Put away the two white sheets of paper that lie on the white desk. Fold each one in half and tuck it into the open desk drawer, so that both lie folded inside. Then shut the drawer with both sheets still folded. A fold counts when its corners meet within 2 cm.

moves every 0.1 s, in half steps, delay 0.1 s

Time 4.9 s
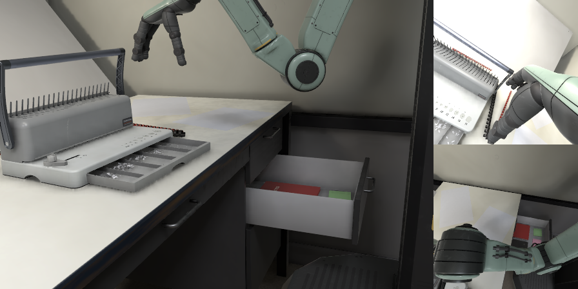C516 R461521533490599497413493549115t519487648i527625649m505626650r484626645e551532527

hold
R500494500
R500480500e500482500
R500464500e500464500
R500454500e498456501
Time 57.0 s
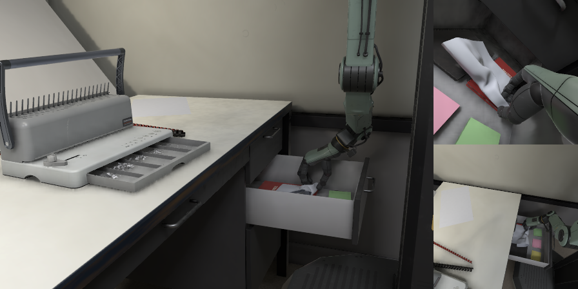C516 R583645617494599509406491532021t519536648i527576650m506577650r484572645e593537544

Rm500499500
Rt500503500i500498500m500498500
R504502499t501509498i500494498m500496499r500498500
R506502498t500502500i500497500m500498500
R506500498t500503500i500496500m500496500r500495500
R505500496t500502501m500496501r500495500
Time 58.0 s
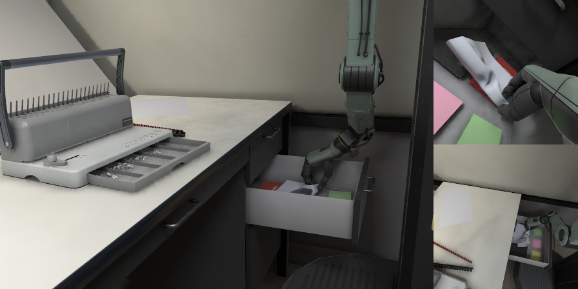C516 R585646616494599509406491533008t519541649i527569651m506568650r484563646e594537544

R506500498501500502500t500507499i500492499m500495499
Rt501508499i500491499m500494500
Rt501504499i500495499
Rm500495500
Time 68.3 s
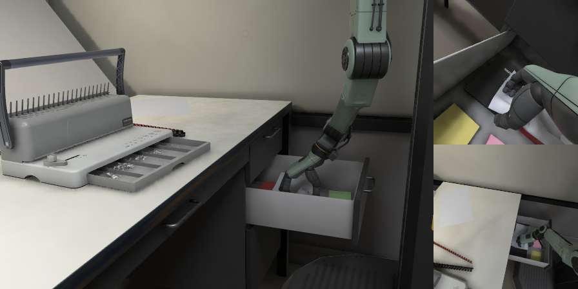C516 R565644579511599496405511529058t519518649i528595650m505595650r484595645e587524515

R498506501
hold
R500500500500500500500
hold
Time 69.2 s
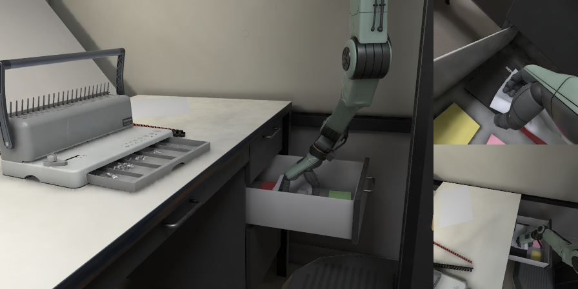C516 R565645579512599496405513529058t519518649i528595650m505595650r484595645e587524516

R502504499t500509500i500491500m500492500r500492500
R504504499501500504500t500511500i500489500m500490500r500490500
R506502498t500511500m500489500r500489500
R508502498t500504500i500494500m500495500r500495500
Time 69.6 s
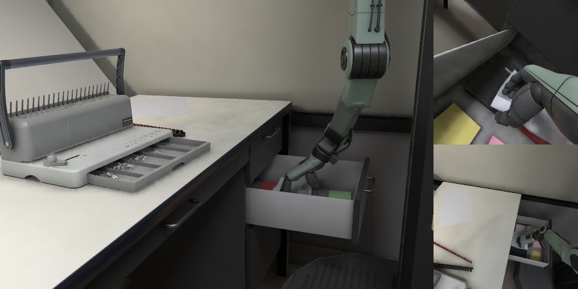C516 R565646579507600498405507530039t519527649i528585650m505586650r484586645e587525517

R510500497502500506500t500504500i500495500m500495500r500495500
R510498497504500511500t500501499i500498499m500499500r500496500
R510500497505500515500t500506499i500496499m500498500r500494500
R510498499505500515500t500508498i500495499m500498499r500495500
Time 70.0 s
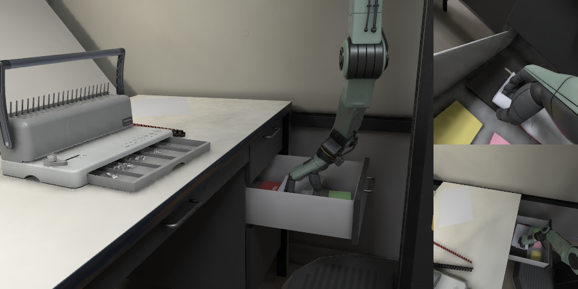C516 R566646578500600500405500530029t520532649i527579650m505581650r484579645e585525518

R508498499504500511500
R506500498502500508500m500498500r500498500
R504500499t500502500r500498500
hold
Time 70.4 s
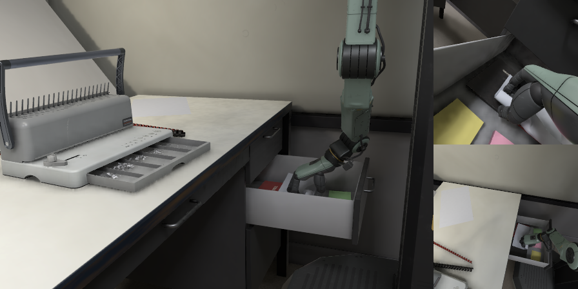C516 R568645578492600503405491530019t520539647i527575649m505578649r484575645e585525521

Rm500499500r500498500
Rt500499500r500498500
hold
Rt500498500i500501500
R499502498496500495500t500497501i500502501m500501500r500501500
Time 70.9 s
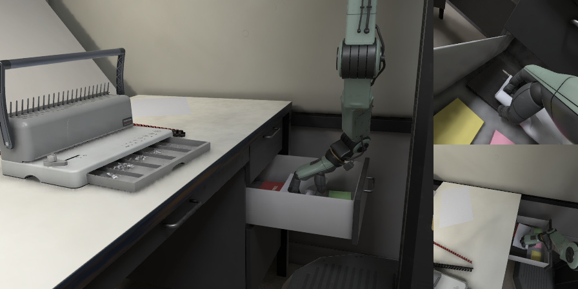C516 R568645578492600503405491530019t520538647i527574649m505577649r484572645e585525521

R497504499492500482500t500491501i500508501m500507500r500509501
R498504501491500473500t500485501i500515501m500513501r500515500
R500502500494500477500t500484500i500516500m500515500r500520500
R502500499496500482500i500514500
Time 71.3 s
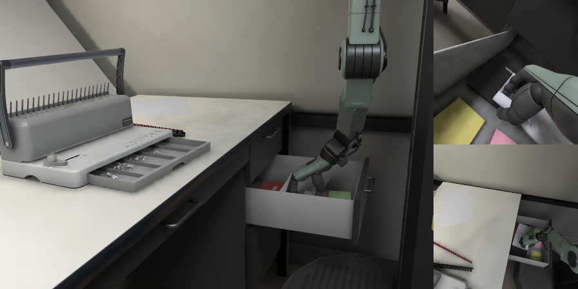C516 R568646578506600498405507530038t520527649i527583650m505586650r484583646e586524517

R507500496495500485500t500494500i500511500m500507500
R511500496495500485500i500510500m500504500
R515500495494500483500i500508500
R518500492493500477500m500501500
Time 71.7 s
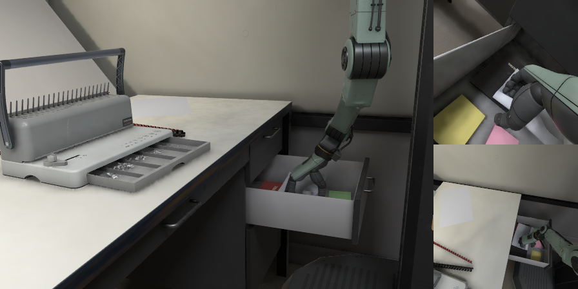C516 R570645577518598494406519529058t520518648i527596649m505596649r484594646e587524514

R516498492490500470500m500500501
R515498493488500464500i500499501m500499500
R513498494488500464500i500498501m500498500
R511498494488500464500i500498501m500498500
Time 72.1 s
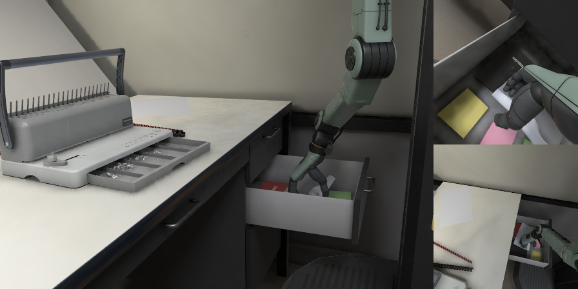C516 R574643576538591488413540527059t520518648i527597649m505596650r484594646e590524515

R507498496488500464500i500499501
R501498497489500468500i500500501
R497498499492500475500
R496500501494500483500
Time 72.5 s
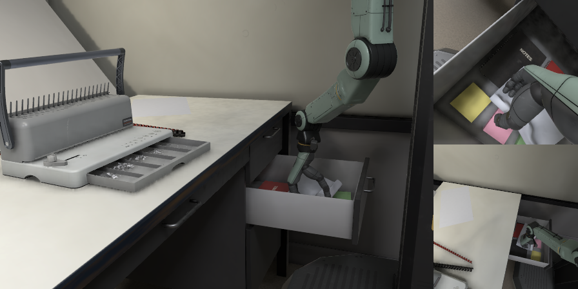C516 R575641576559578481425562524056t520518648i527594650m505594650r484594646e591525522

R498500501497500490500i500501500
hold
hold
hold
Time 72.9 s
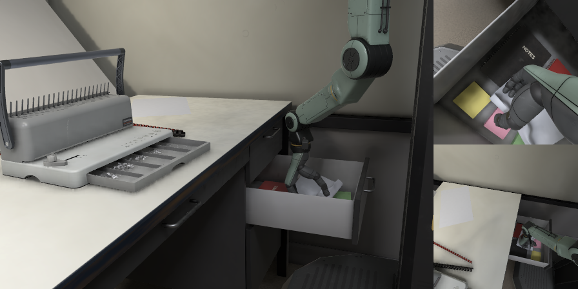C516 R575641576564575480429567523056t520518649i527594650m505593650r484594646e590525524

hold
hold
R502484499500498500500i500501499
R502468499501494502500
R502466506501486502500i500500499
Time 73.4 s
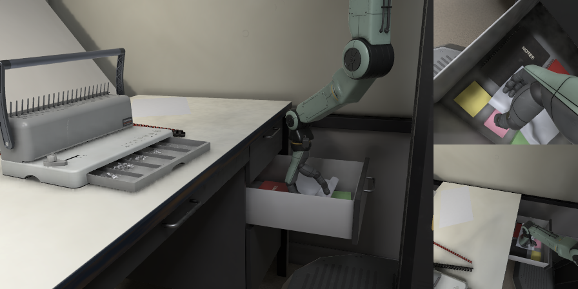C516 R575637576563575482428566521056t520518649i527594650m505594650r484594646e592525521

R502472514499478503500i500499500
R504486520498470501500
R504496524498466501500
R502500527498464501500
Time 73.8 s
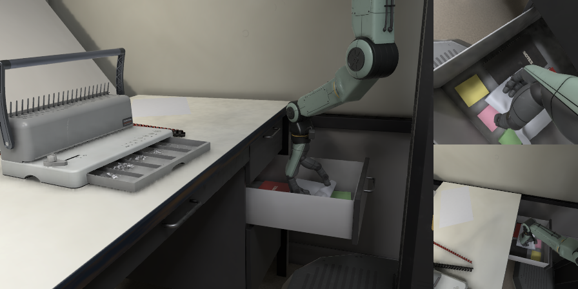C516 R576634581565576495424565505056t520518649i527594650m505594650r484594646e592525520

R504500524500464500500
R506500523501464502500
R506498525499464503500
R504500526498466501500
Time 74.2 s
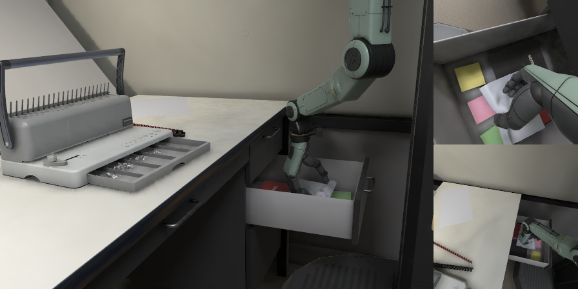C516 R577634587563577513425564483056t520518649i527593650m505594650r484594646e591525522

R504500526500466500500
R506500525501464502500
R506500523501464502500
R506498525501464502500
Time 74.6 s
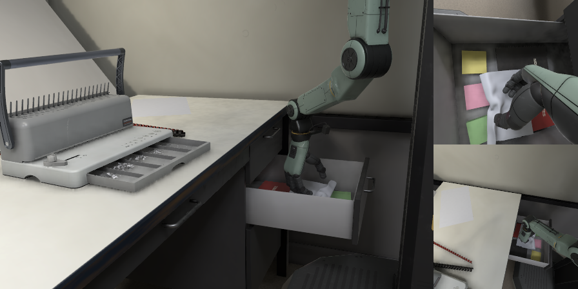C516 R578634593556578529432563463056t520518649i527593650m505594650r484594646e590525524

R506498525500464500500
R506500525498464501500
R506500525498466501500
R506500525501468502500
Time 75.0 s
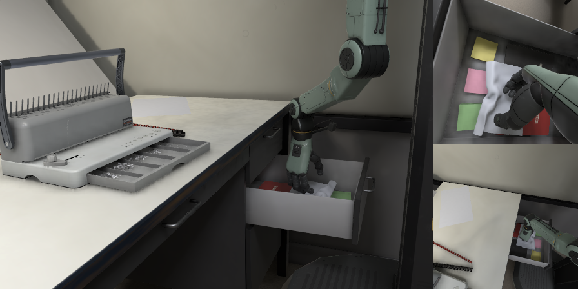C516 R579634600545578543444562445056t520518649i527593650m505594650r484594646e589525526

R507500521501472502500
R505500515500478500500
R503500510500486500500
R502500506500494500500
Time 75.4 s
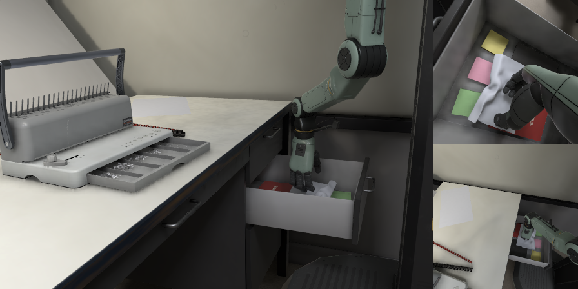C516 R580634604536579550454562436056t520518649i527593650m505594650r484594646e588525527

hold
hold
hold
R498506501500494500500
R498512501500490500500
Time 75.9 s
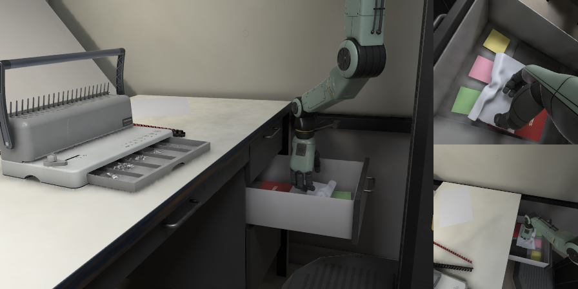C516 R580634604535579550455562436056t520518649i527593650m505594650r484594646e588525527

R496518501500486500500
R494522502500480500500
R496522501500484500500
R498518501500490500500
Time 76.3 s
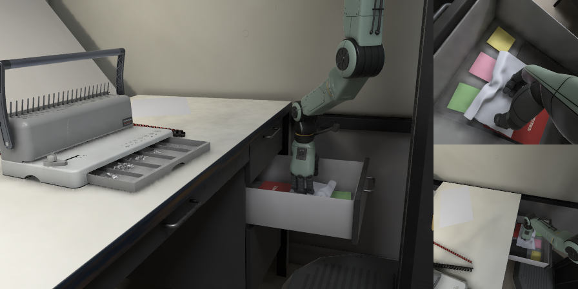C516 R578638604529579554463562431056t520518649i527593650m505594650r484594646e588525530

R498514501
R500514500
hold
hold
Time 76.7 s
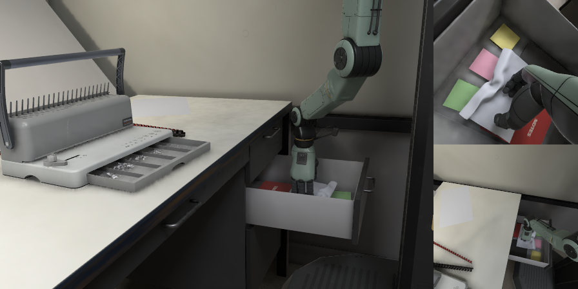C516 R578642605528579555465562429055t520518649i527593650m505593650r484594646e587525532

R501500497500508500500i500501500
R501502497500516500500i500502501
R501502496500524500500
R503500495500530500500
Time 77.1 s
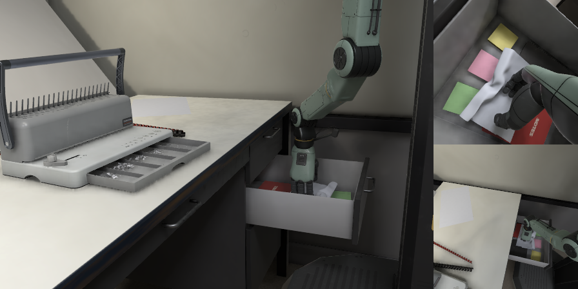C516 R579642604532579553459562433055t520518649i527592650m505593650r484594646e587525532

R504500492500534500500
R504502492500536500500i500503500
R504502492500536500500
R504502492500536500500
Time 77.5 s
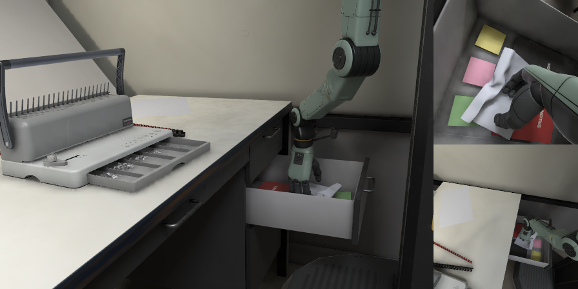C516 R580642602545579542443562446055t520518649i527592650m505594650r484594646e587525533

R504502492500538500500
R502500493500538500500i500504500
R503500495500538500500
R503502495500538500500
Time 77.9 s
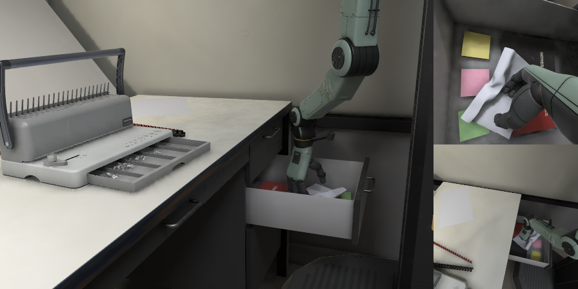C516 R581642600555579528430561464056t520518649i527593650m505594650r484594646e586525534

R503502495500536500500i501504500
R503502495500536500500
R501502496500536500500
R501502496499532498500i500504500
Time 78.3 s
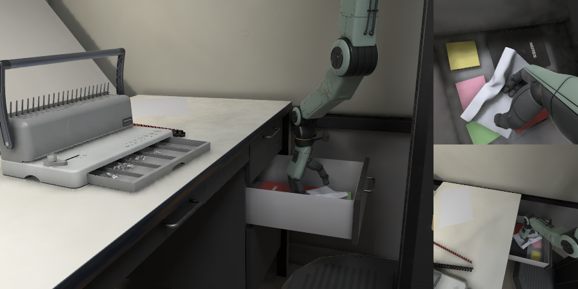C516 R582642598560579511422561486056t520518649i528593650m505594650r484594646e586525536

R501502496501520497500
hold
R500500500500500500500
hold
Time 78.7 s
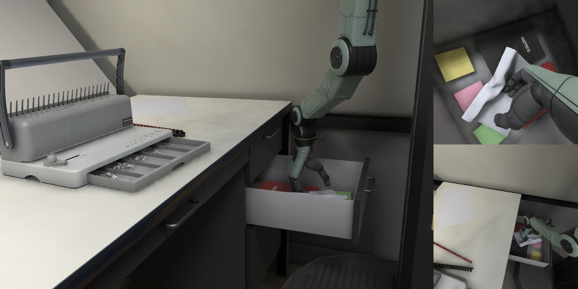C516 R582642597562579504421562496056t520518649i528594650m505594650r484594646e586525536

R500502500
hold
hold
R501502497500506500500
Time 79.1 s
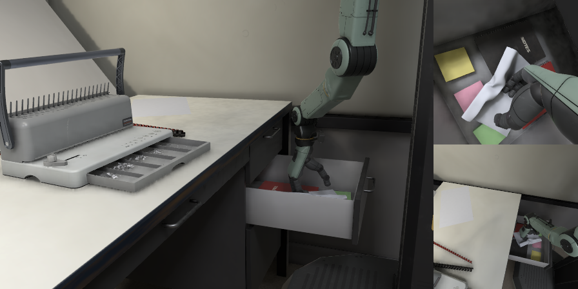C516 R582642597561579504421562495056t520518649i528594650m505594650r484594646e586525536

R501502497500516500500i499503501
R501500497500526500500
R501500496500534500500m501501500
R499502496500538500500i500504500
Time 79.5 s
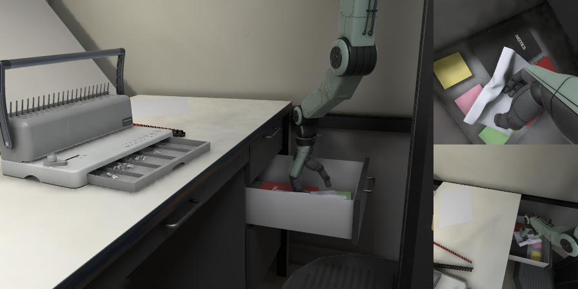C516 R582641596561579492422561510056t520518649i527593650m505594650r484594646e586525536

R499502496499538498500
R499500496499538498500m499500500
R499502496502538499500
R499502498502538499500
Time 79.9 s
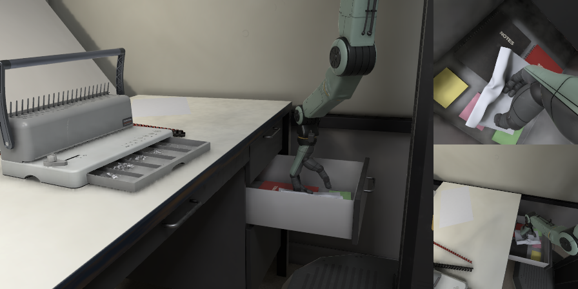C516 R581642594556579475428561532056t520518649i527593650m505594650r484594646e586525537

R499500496500538500500
R497500497500538500500
R497502499500538500500i501504500
R497502499500538500500
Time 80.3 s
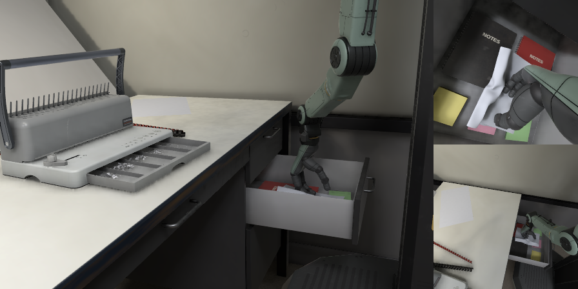C516 R580642593546579459440561552056t520518649i527594650m505594650r484594646e586525537

R497500497499538498500
R497500497499538498500
R496502499502536499500
R496502499502536499500
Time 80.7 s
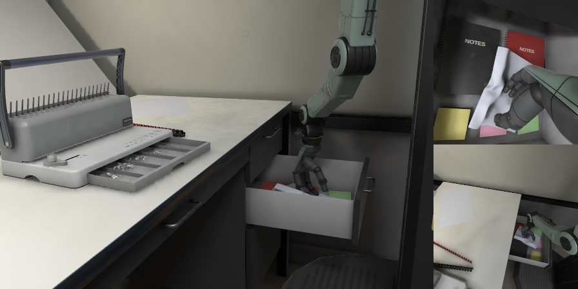C516 R579642592533579448458561567056t520518649i528594650m505594650r484594646e587525537

R496500499500538500500
R496500499500538500500m501500500
R496502499500538500500
R496502499500538500500i500503501
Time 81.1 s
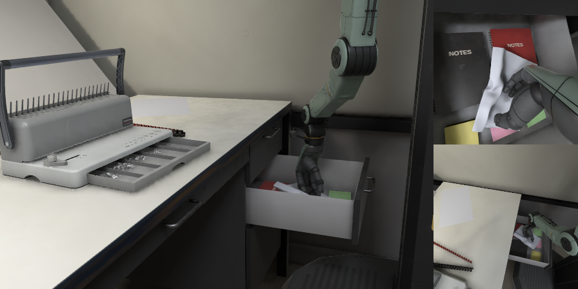C516 R577641591516579441479561576056t520518649i528594650m506594650r484594646e587525536

R495500497500538500500
R497500497500538500500i499503501m499500500
R497502499499538498500
R496502501499536498500
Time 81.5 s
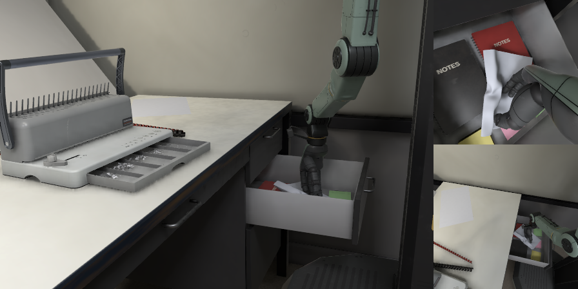C516 R576641591498579439502561579056t520518649i527593650m505594650r484594646e587525534

R494502502500536500500i500504500
R494502502500538500500
R496500501500536500500
R498500501500530500500i500505500
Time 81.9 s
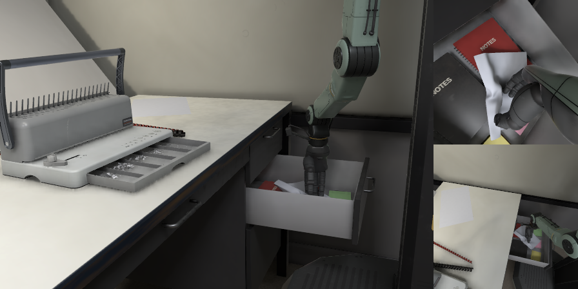C516 R574641591481579441524562575056t520518649i527593650m505594650r484594646e587525533

R498502501500522500500
R498502501500512500500
hold
Ri501504500
